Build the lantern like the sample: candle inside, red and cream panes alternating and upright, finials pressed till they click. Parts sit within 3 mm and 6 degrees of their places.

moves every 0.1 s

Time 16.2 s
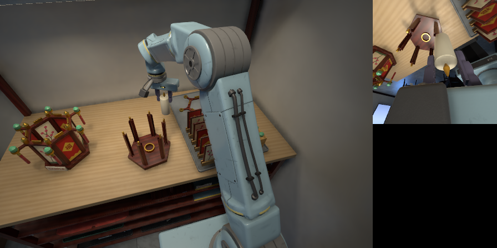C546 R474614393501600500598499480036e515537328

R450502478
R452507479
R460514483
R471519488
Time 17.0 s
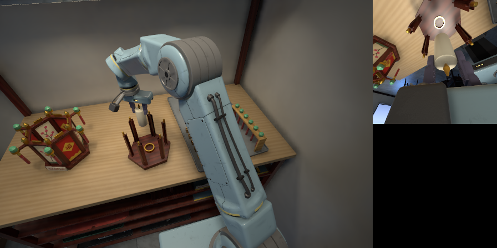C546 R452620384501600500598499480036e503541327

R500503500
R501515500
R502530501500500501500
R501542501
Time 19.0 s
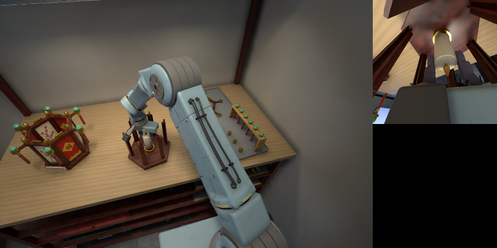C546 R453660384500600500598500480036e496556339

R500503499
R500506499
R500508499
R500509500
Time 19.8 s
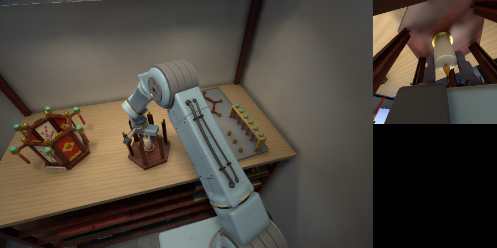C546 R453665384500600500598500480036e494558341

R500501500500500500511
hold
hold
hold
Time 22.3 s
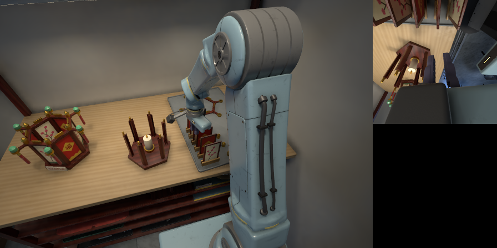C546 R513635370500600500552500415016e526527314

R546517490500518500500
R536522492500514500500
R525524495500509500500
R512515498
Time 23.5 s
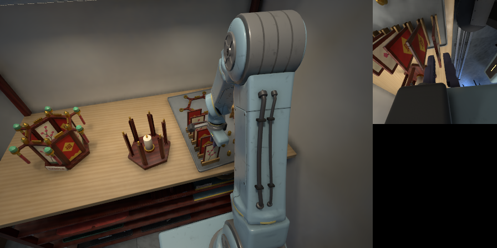C546 R530648366501600500532500405016e531529320

R501516500500500500497
R501512498
R501506497
R501502498
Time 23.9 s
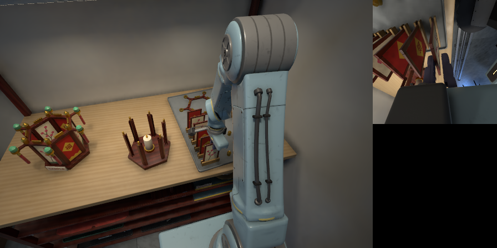C546 R530652366501600500532500405013e530531324

R500501500
hold
R500500500500500500487
hold
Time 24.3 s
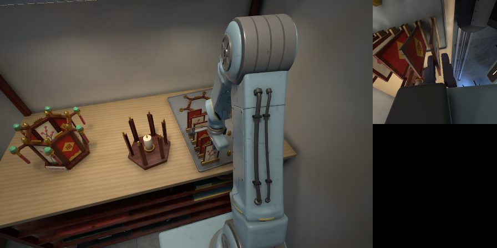C546 R530652366501600500532500405010e530531324

hold
hold
hold
hold
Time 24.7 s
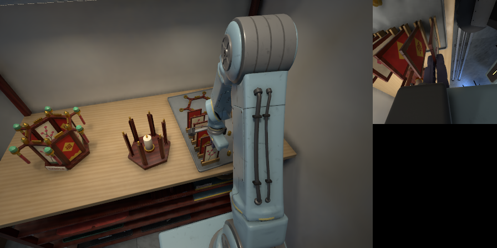C546 R530652366501600500532500405004e531531324

hold
hold
R500484500
R500467500
R500454499
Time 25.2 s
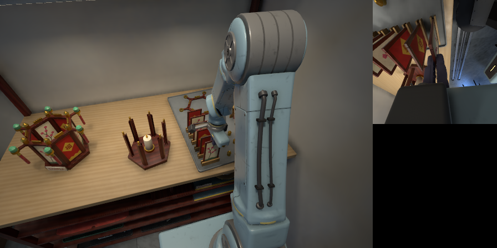C546 R530645366501600500532500405004e531528318

R499449500
R498445501500498500500
R494445501500495500500
R484450503499490500500
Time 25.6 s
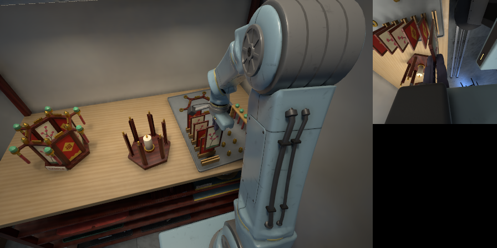C546 R529622366500600500535500406004e533521302

R473456505499485500500
R463463507500483500500
R456469509500482500500
R452476510500483500500
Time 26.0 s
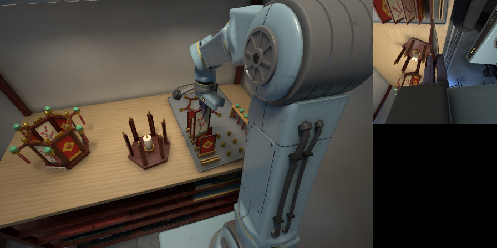C546 R517606368501600500554499416004e531520297

R449480510500483500500
R449485510500482501500
R447488511500482501500
R447491511500483500500e484510521
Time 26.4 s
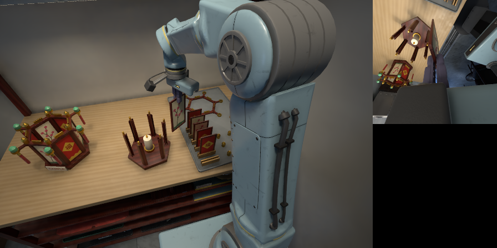C546 R495598373500600499574499433004e525523304

R446493510501483500500
R446496510501483501500
R447499510500483501500
R447502511500483500500
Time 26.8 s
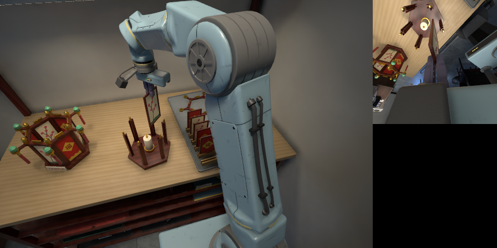C546 R471595377500600500589500455004e515529314

R447504511500483500500
R447508510500483500500
R450513510501483501500
R459519508501487501500
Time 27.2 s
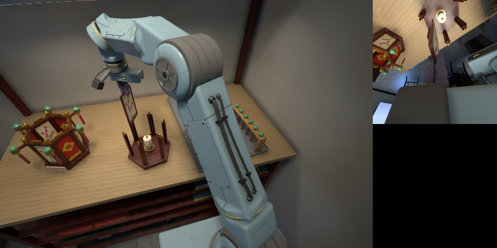C546 R448597382501600500598499480004e501540325

R472521506500492500500
R486514503500496500500
hold
hold
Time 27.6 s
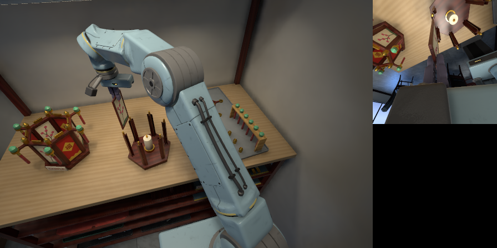C546 R437604384501600500600499491004e495546328

hold
R500509501
R501516501
R501520500
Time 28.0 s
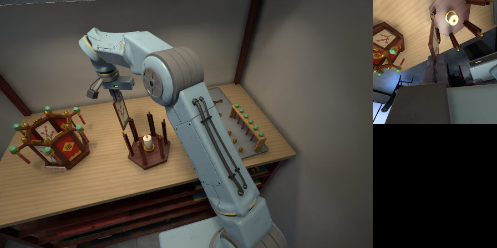C546 R437607385501600500600499491004e495546329

R500522500
R500531500
R500542500
R500549500
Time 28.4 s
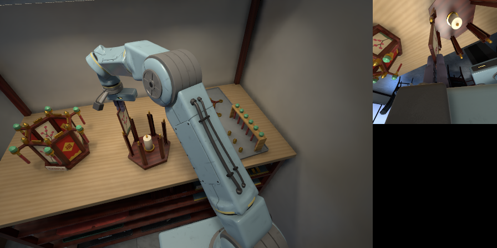C546 R438621385501600500600499491004e494549331

R500552500
R500551501e495517514
R500544500
R500530500
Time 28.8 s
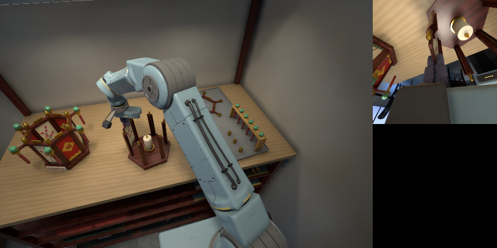C546 R438641385501600500600499491004e492556336

R500519500
R500509500
hold
hold
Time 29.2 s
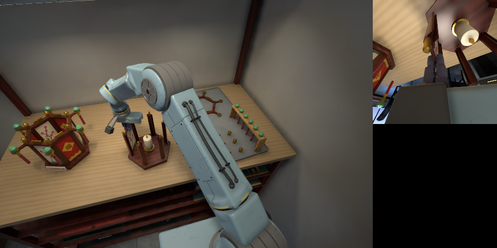C546 R438648385501600500600499491004e491558338

R500500500500500500510
hold
hold
hold
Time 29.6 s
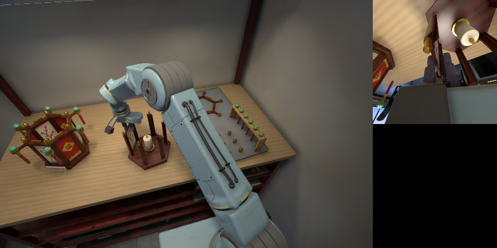C546 R438648385501600500600500491016e491558338

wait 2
R499496500
R498490500
R499477500
R502467499500501500500
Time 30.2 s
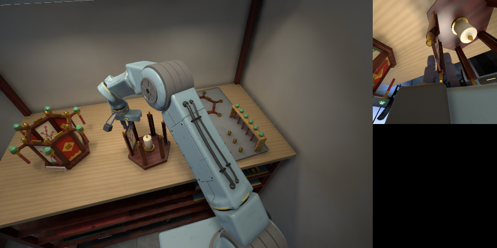C546 R437643385501600500600499491016e491556336

R514466498500506500500
R528474498500511500500
R540483497500515500500
R547489496500518500500
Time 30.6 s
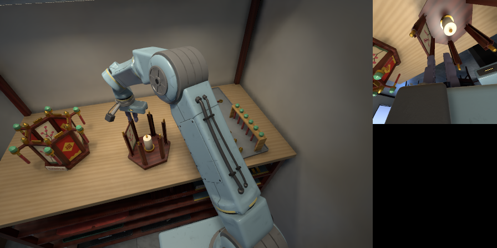C546 R446632384500600501598500479016e499546331

R550494496500519500500
R551497496499518500500
R551499496499518500500
R551501496500518500500
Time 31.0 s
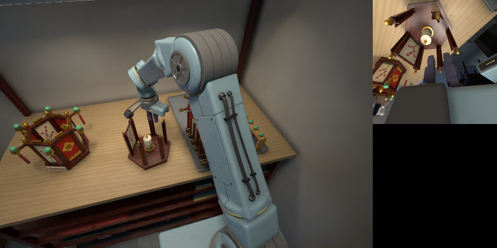C546 R470630382500600500586500449016e511537325

R551503496500518500500
R550504496500518500500
R550505496499519499500
R551507496499519499500e521493496
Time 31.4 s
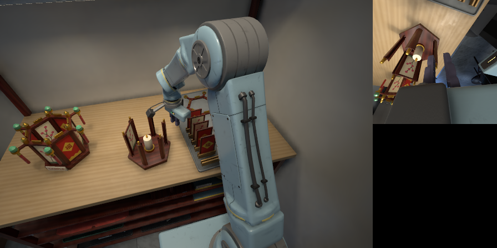C546 R493631380500600500569500427016e519531321

R551510497500518500500
R550511496500518500500
R549514496500519500500
R546518497500517500500
